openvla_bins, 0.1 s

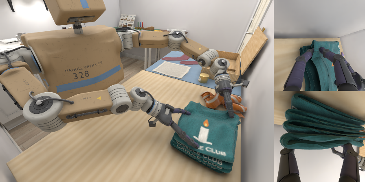R 204 136 479, 88 46 14, 17 -57 81, 126, tips 0 -75 146, 0 74 147. L 382 96 511, -7 90 -42, -53 -39 -75, 0, tips 0 7 148, 0 -8 149. Base. Camera 468, -1 -82 -57

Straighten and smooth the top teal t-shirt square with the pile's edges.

128 128 128 128 128 128 255 128 128 128 128 128 128 127 128 128 128 128 128 0 128 132 128 128 123 129 128 128 128
